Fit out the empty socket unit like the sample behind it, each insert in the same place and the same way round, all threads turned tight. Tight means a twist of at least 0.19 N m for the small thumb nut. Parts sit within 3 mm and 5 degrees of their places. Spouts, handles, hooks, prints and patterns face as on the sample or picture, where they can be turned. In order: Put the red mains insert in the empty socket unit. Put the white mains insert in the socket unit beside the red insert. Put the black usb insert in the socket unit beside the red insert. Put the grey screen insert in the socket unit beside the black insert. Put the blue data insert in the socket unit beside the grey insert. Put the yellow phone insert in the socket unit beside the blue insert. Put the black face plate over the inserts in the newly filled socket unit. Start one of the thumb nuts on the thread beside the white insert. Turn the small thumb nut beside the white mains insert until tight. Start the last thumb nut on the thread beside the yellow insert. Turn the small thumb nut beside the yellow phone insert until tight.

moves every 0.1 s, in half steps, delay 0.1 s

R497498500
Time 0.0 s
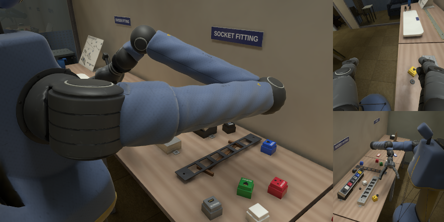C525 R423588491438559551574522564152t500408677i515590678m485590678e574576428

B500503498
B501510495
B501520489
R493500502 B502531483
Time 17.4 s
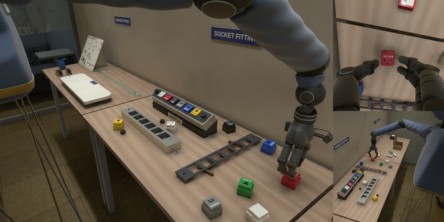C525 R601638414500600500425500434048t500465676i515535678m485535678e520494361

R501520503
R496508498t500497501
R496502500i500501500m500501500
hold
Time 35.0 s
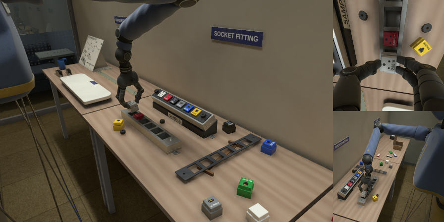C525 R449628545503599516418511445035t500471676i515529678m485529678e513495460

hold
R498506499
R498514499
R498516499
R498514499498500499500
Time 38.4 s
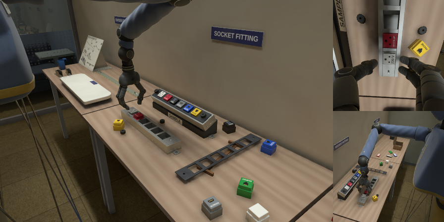C525 R450627546502600503416503446056t500460676i515539678m485539678e509494469

R560418475537522485500
R579438470542528483500e550474378
R592462466539534484500e544494377
R599480465536538487500e538516375
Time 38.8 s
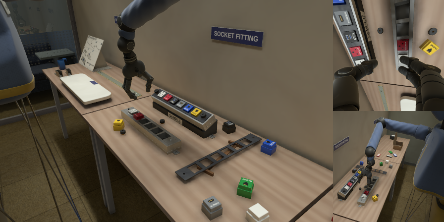C525 R465612541516595528410526465056t500460676i515539678m485539678e518485448

R601490466529540492500e532522381
R602496466522540498500e523518391
R604498467514540503500
R604498467510540506500
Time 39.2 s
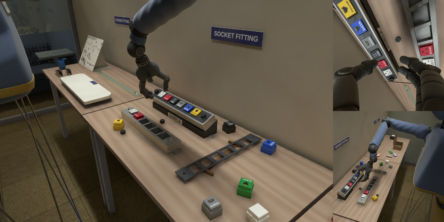C525 R487610534529588539405532498056t500460676i515539678m485539678e524487425

R602498466510540508500
R602498466510540506500e506506427
R604498467510538506500e504502432
R604496469510538506500e502508436
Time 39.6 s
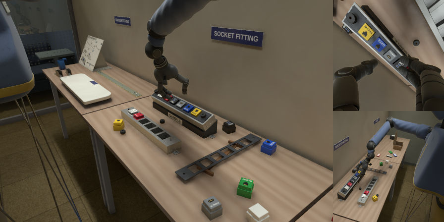C525 R510610527535587535407526527056t500460676i515539678m485539678e526489409

R602498466512538507500e498512436
R604494467512540507500
R604496467512540507500
R602498468510538508500
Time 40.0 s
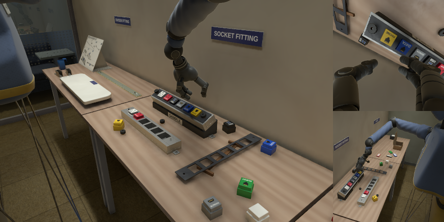C525 R533610520539586532418517554056t500460676i515539678m485539678e526490396

R602504468505538513500e498506478
R604510469499540523500e501504498
R600526472493538532500e500508530
R592546475486536540500e502520559
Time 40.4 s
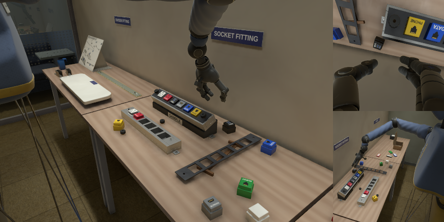C525 R555612513534591523435505576056t500460676i515539678m485539678e526491392

R571562484481532542500
R544574492479526541500
R519572497482518534500
R504546500486512523500
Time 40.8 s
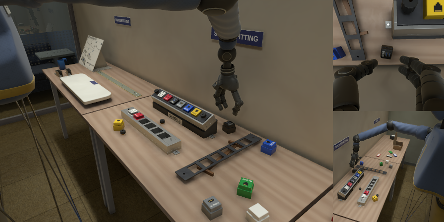C525 R568628509508599505452499588056t500460676i515539678m485539678e526497408

R498522499490506513500
R497508501496502505500
hold
hold
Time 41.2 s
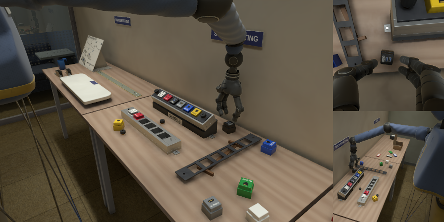C525 R568633509499600500455500590056t500460676i515539678m485539678e524502419

hold
hold
R498506499500504500500t500504500i500496500m500496500
R502516496500506500500t500503500i500497500m500498500
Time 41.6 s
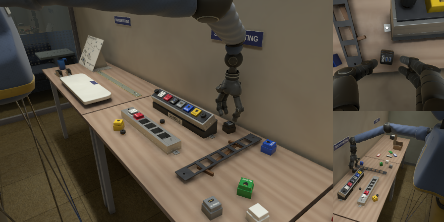C525 R569633509500600500456500590056t500460676i515539678m485539678e524502419

R502532494500506500500i500497500m500497500
R502538494500506500500t500504499i500497499m500497499
R499532497t500509498i500494499m500493499
R498520499t500500501i500499500m500499500
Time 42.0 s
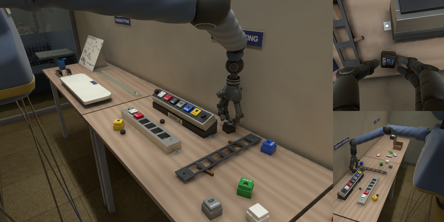C525 R570640508499600500460500592047t500465676i515534678m485535677e523507420

R497510501t500497501i500501501
R498502499m500503501
hold
Ri500501500
hold
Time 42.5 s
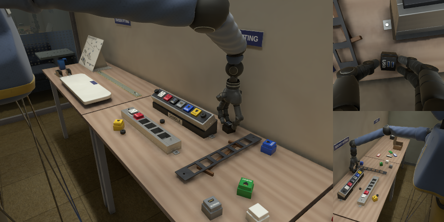C525 R570643508499600500460500592048t500464677i515534678m485535678e523509421

R497498501
Rt500504500i500495500m500496500
Rt500505500m500495500
Rt500505500i500495500m500495500
Rt500505500i500495500m500495500
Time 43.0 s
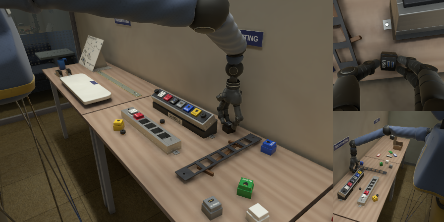C525 R570643508499600500460500592042t500467677i515531678m485532678e523509421

Rt500505500i500495500m500495500
Rt500501500i500499500m500499500
Rt500506498i500496498m500496498
Rt500511496i500492497m500492497
Rt500515495i500489497m500489497
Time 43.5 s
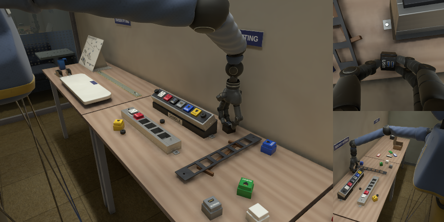C525 R570643508499600500460500592037t500469677i515529678m485529678e523509421

hold
Ri500489497
Rt500513496
hold
R496494498
R496484498e500492506
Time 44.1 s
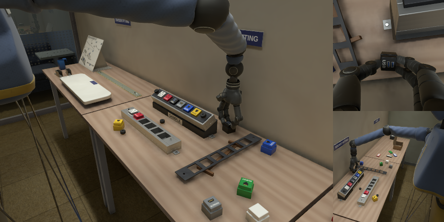C525 R570643508499600500460500592035t500471676i515528678m485528678e523509421

R497470501501500498500
R497442501504502491500
R492422499508506486500
R486404497516510476500
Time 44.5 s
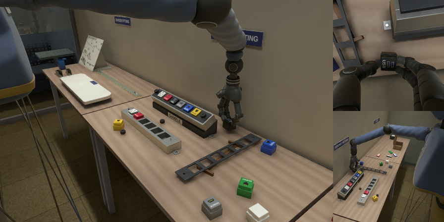C525 R570637508502600501460500592035t500471676i515528678m485528678e524505417

R475400498522514468500e508460386
R457402500528520464500e502470384
R441408506532524465500e497482397
R423428507533528472500e495496413
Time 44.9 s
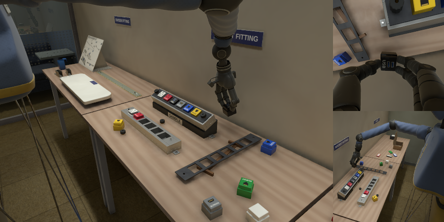C525 R566617508524596515469493595035t500471676i515528678m485528678e526496395

R409444510534530481500
R400464513528528494500
R395480513521528507500
R393492514518528514500e499518508
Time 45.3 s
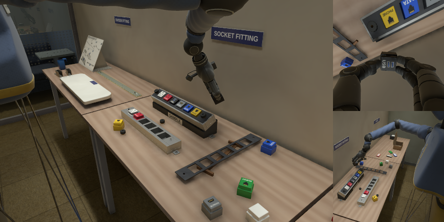C525 R548604510542586528487474596035t500471676i515528678m485528678e525496382

R393498514517528516500e500514515
R391500512517528518500
R391500512517528518500
R391498514515528517500
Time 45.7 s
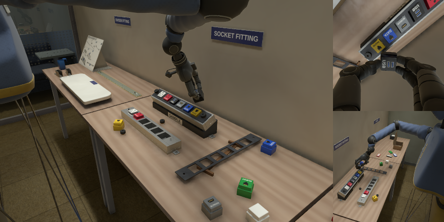C525 R526603513539586531511462592035t500471676i515528678m485528678e525499385

R393498514515528517500e503516536
R393500514514528519500e502516538
R393500514514528519500e501520539
R393500512513528521500e500518541
